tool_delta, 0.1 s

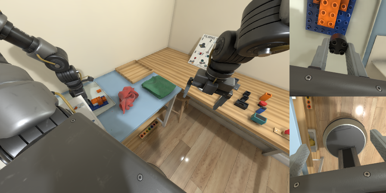R 228 308 257, 0 100 0, 84 0 -54, 110. L -372 481 391, 0 100 -1, 58 0 -81, 30. Base. Camera 570, 0 74 67, 100 0 0

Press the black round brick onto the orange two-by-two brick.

R500500500500500500500 L556486502501501502470 B500500500
